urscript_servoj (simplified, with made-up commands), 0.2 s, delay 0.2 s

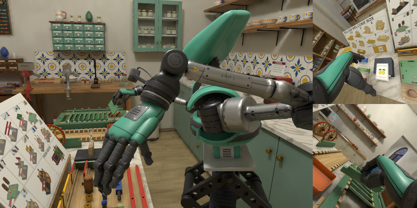R joints 28 55 -2 92 97 -43 -46, 620 -352 1005, 57 26 -78, 62 48 62, 2, tips 15 38 124, 24 55 125, 6 55 125, -10 42 56, -22 42 51. L joints 77 143 -50 125 93 -75 47, 235 567 1130, 1 0 -100, -57 -82 -1, 96, tips 15 12 123, 21 -106 124, 4 -106 125, -13 -107 122, -28 -104 102. Torso joints 231. Base. Camera 105 936 1366, 19 -95 -25, -98 -20 2
right: servoj([0.4886, 0.9589, -0.0386, 1.6114, 1.6917, -0.7545, -0.8039])
right: rq_move(248)
right: set_thumb([0.015, 0.038, 0.124])
right: set_index([0.024, 0.055, 0.125])
right: set_middle([0.006, 0.055, 0.125])
right: set_ring([-0.010, 0.042, 0.056])
right: set_little([-0.022, 0.042, 0.051])
left: servoj([1.3497, 2.4990, -0.8676, 2.1807, 1.6279, -1.3105, 0.8241])
left: rq_move(0)
left: set_thumb([0.015, 0.012, 0.123])
left: set_index([0.021, -0.106, 0.124])
left: set_middle([0.004, -0.106, 0.125])
left: set_ring([-0.013, -0.107, 0.122])
left: set_little([-0.028, -0.104, 0.102])
set_torso([0.231])
set_base([0.000, 0.000, 0.0000])

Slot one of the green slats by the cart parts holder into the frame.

right: servoj([0.4149, 0.8899, 0.0263, 1.4815, 1.7157, -0.6141, -0.8984])
right: rq_move(255)
right: set_thumb([0.017, 0.051, 0.120])
right: set_index([0.022, 0.050, 0.123])
right: set_middle([0.006, 0.049, 0.123])
right: set_ring([-0.011, 0.042, 0.057])
set_base([0.000, 0.000, -0.0002])
